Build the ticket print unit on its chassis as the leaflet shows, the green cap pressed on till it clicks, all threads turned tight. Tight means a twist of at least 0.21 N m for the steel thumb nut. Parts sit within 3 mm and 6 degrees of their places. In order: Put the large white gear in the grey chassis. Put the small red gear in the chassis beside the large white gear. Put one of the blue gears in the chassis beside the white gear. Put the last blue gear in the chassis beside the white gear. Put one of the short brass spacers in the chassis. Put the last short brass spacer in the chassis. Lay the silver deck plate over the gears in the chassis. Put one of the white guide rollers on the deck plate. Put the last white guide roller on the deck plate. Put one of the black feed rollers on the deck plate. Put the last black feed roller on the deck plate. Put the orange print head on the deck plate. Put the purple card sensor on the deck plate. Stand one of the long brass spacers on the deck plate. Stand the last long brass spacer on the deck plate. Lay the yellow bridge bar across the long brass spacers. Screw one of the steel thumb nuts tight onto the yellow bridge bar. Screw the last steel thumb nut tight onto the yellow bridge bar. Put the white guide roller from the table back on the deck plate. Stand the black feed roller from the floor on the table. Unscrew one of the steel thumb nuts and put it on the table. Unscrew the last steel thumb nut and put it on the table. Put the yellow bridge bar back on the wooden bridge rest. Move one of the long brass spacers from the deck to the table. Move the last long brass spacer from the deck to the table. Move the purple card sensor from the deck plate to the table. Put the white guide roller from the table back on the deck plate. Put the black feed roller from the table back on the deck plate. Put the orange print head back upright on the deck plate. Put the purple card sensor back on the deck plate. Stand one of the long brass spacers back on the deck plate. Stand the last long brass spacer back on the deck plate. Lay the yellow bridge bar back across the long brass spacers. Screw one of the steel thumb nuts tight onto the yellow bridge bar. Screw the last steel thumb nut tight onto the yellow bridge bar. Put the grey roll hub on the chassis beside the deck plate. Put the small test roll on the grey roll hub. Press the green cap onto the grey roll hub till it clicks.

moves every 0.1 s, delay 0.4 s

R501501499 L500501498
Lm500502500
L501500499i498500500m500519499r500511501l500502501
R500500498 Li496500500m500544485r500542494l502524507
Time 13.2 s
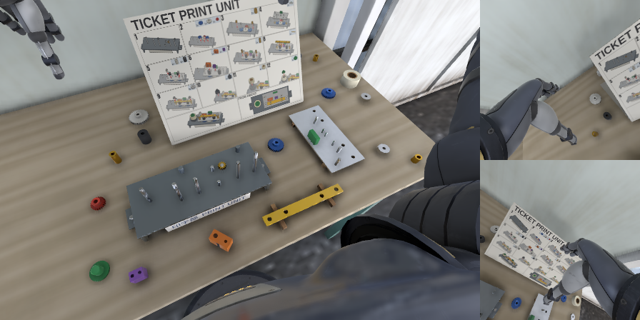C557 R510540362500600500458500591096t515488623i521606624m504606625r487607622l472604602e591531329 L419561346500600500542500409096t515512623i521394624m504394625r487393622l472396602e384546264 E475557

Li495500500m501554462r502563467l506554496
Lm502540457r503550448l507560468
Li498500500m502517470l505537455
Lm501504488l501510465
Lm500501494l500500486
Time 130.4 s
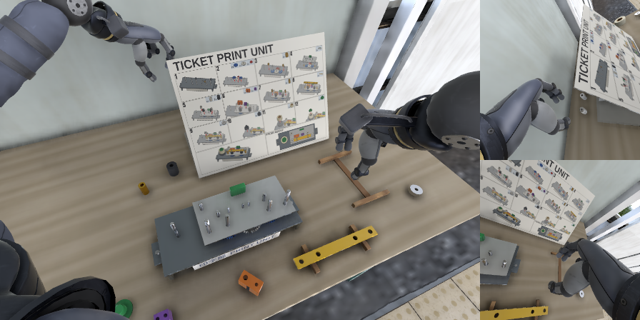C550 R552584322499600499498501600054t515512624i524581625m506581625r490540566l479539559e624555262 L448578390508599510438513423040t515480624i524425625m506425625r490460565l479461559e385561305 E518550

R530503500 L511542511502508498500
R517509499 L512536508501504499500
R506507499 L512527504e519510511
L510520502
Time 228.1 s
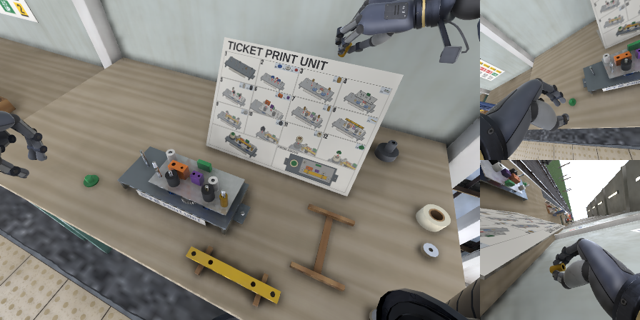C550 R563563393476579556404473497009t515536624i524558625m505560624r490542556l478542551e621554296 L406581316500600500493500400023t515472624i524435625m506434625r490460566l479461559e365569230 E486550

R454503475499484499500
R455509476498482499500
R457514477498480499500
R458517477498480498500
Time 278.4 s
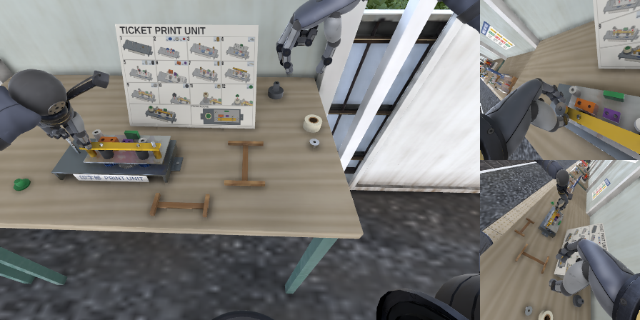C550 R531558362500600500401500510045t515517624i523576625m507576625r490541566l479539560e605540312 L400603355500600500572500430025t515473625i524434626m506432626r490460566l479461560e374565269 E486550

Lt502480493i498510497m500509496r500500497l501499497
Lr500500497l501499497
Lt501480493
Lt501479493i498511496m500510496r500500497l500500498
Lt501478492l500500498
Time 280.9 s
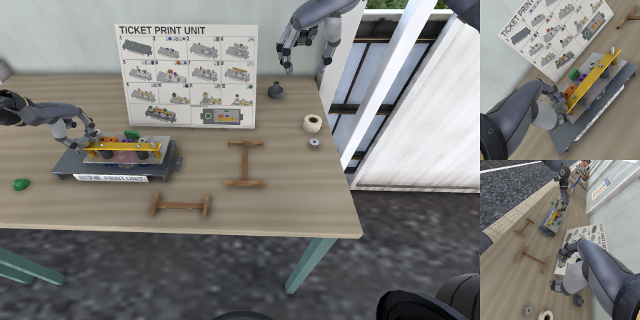C550 R531558362500600500401500510045t515517624i523576625m507576625r490541566l479539560e605540312 L400603354499600499459499409021t517470624i525436625m506433625r490457556l478458551e367564256 E486550

L497501503500543500500
L498501503500534500500
L498501503500527500500
L498500503500524500500
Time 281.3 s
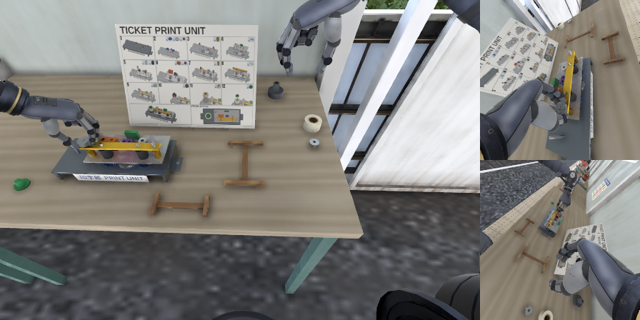C550 R531558362500600500401500510045t515517624i523576625m507576625r490541566l479539560e605540313 L400603354499600500414499449021t516470624i525436625m506433625r490457556l478458551e373566267 E486550

L498501503500524500500
L499501503500524500500
L499501503500518500500
L499500503500509501500
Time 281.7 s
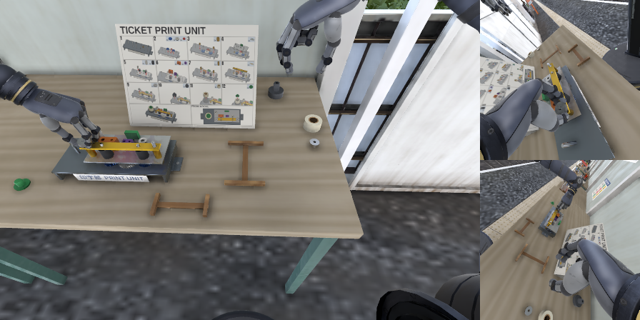C550 R531558362500600500401500510045t515517624i523576625m507576625r490541566l479539560e605540312 L399603354500600500400500503021t516470624i525436625m507433625r490457556l478458551e384563282 E486550

hold
L499501503500501500500
hold
hold
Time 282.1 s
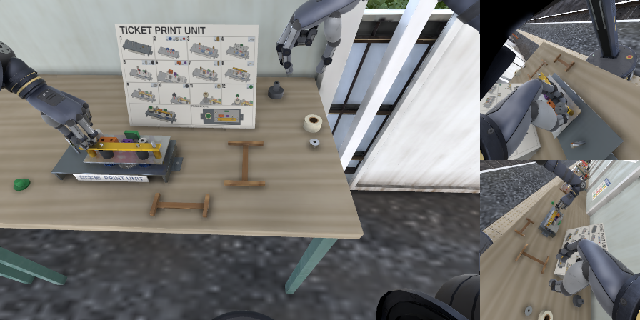C550 R531558362500600500401500510045t515517624i523576625m507576625r490541566l479539560e605540312 L399603354500600500404500529021t516470624i525436625m507433625r490457556l478458551e394559291 E486550

Lt499477491i498512496m499513495
Lt499478492m499512496
Lt499489497i499505499m500506498
L500501503t501500500i500499500m501500500
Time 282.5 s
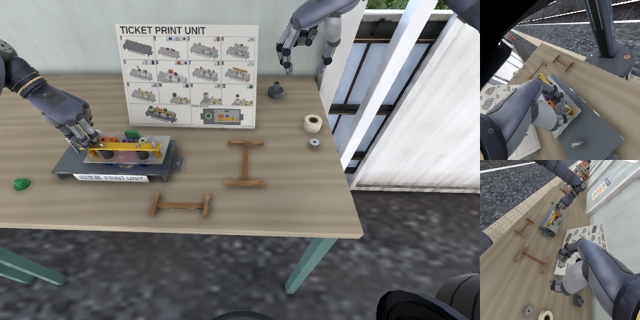C550 R531558362500600500401500510045t515517624i523576625m507576625r490541566l479539560e605540313 L399603354500600500405500531021t516470624i525436625m507433625r490457556l478458551e396558292 E486550

Lt500501500i500498500m501498500
Lt500502500i500497500m500497500
Lt499502500i500496500m500496500
Lt499505500i499494500m500495500r500502502l500501501
L498502502500488500500t499505500m500497500r500501504l500501503
L498502502500470500500i499497500r500503504l501503504e460511467
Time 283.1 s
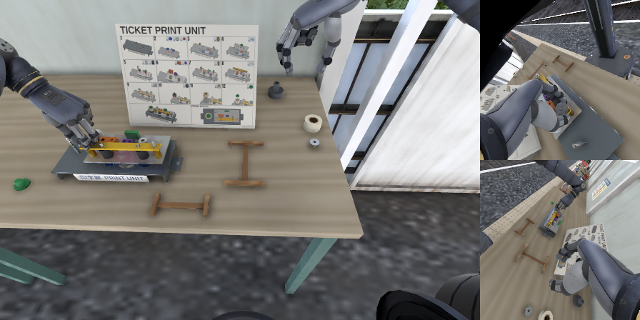C550 R531558362500600500401500510045t515517624i523576625m507576625r490541566l479539560e605540313 L400603354500600500405500532025t516473624i525435625m507433625r490457556l478458551e396558292 E486550

L496503500500457500500t499501500r500501506l501501505
L496502499500450499500r500500504
L498502499500447499500r500500504l500500503
L499501500501447499500
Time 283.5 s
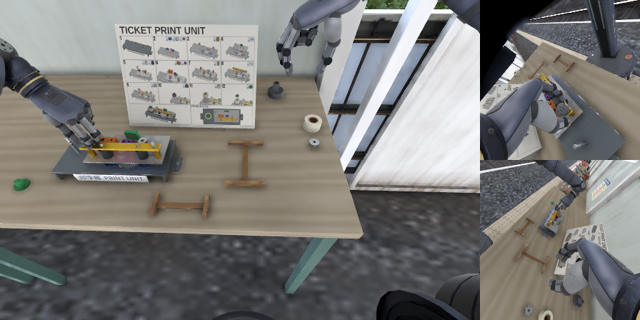C550 R531558362500600500401500510045t515517624i523576625m507576625r490541566l479539560e605540312 L400603355500600500403499526035t516478625i524429625m507427625r490458558l478459552e393559290 E486550

L500502501501448499500r500500502l500500502
L500502501501451499500e482493469
L500503501500455499500r500500501
L499502501500455500500e495498490
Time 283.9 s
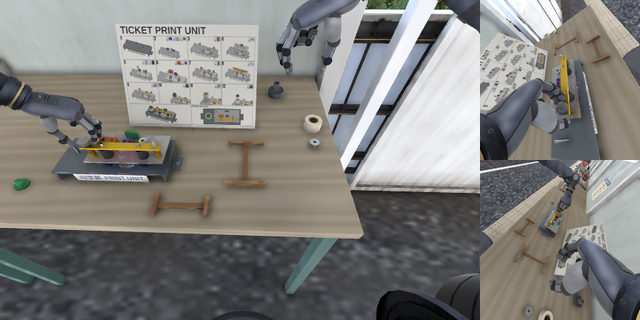C550 R531558362500600500401500510045t515517624i523576625m507576625r490541566l479539560e606540313 L400603354499600499409499458037t515479625i524428625m507427625r490459564l479461557e375565271 E486550

L499502501500454500500e503514501
L499501502501460499500e507521506
L498501502501477499500
L497502501500492500500
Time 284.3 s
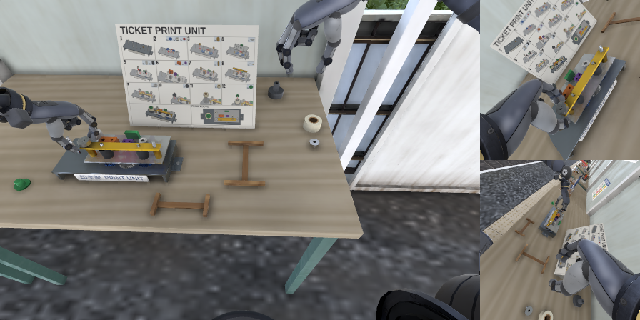C550 R532558362500600500401500510045t515517624i523576625m507576625r490541566l479539560e605540313 L400603354499600500459499409037t515479625i524428625m507427625r490459566l478461559e367564257 E486550

hold
hold
L499502501
hold
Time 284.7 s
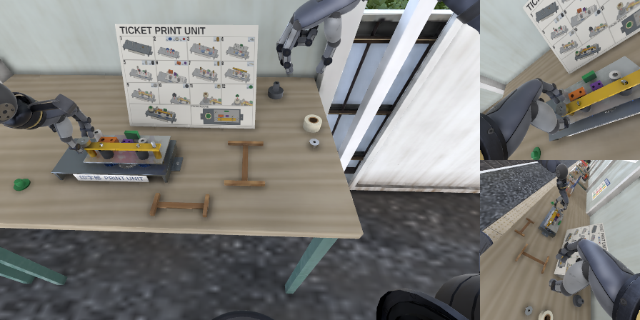C550 R531558362500600500401500510045t515517624i523576625m507576625r490541566l479539560e605540312 L400603354500600501511500401037t515479625i524428625m507427625r490460566l478461559e368570257 E486550

L500503501
hold
L499503501
hold
hold
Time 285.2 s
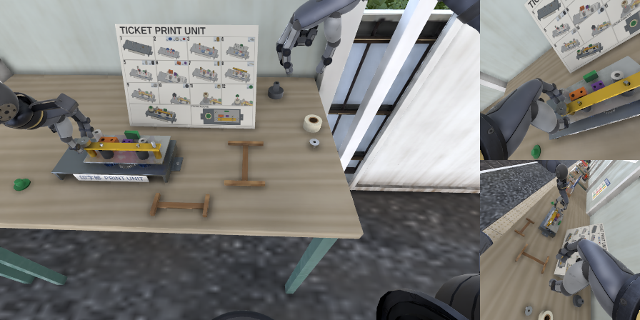C550 R531558362500600500401500510045t515517624i523576625m507576625r490541566l479539560e605540312 L400603354500600500512500401037t515479625i524428625m507427625r490460566l478461559e368569257 E486550

Lt500497500i500502500m500503500
Lt500494500i500510500m500510500
Li500504500m500505500
Lt500495500i500505500m500505500
Lt500495500i499500500m500500499
Lt501492498i499505499m499505498
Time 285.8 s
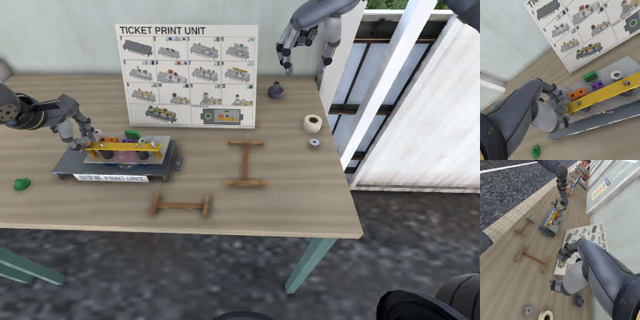C550 R531558362500600500401500510045t515517624i523576625m507576625r490541566l479539560e605540312 L400603354500600500512500401033t515478625i524430625m507429625r490460566l478461559e369570258 E486550

Lt502480494i498510497m499511496r500500497l501500498
Lt503470488i498516494m499517493
Lt503476491i498513496m500514495r500500497l501500497
Lr500500497
Lt503474490i498513496m499515494r500500497l500500498
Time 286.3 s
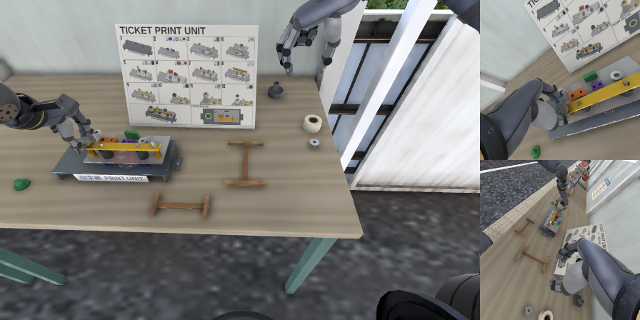C550 R531558362500600500401500510045t515517624i523576625m507576625r490541566l479539560e605540312 L400603354500600500512500401024t515472624i524434626m506433625r490460566l478461559e369570258 E486550

Lt503472489i498515495r500500497l500500498
Lm499516493r500500497l500499498
Li498514495l500499498
Lt504474490m500515494r500499498l500499498
